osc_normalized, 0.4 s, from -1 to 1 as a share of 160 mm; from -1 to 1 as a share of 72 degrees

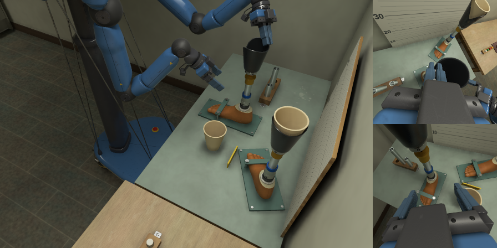R 488 -145 288, 70 12 -70, 17 -99 0, 94. L 663 -70 439, 29 -66 -69, -80 -56 20, 7. Base. Camera 491 -1100 1044, -10 67 -74, 99 15 0

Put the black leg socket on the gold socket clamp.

[0.000, 0.000, 0.000, 0.000, 0.000, 0.000, -0.99, -0.002, -0.002, -0.017, 0.003, 0.002, 0.036, 1.00, 0.000, 0.000, 0.000]
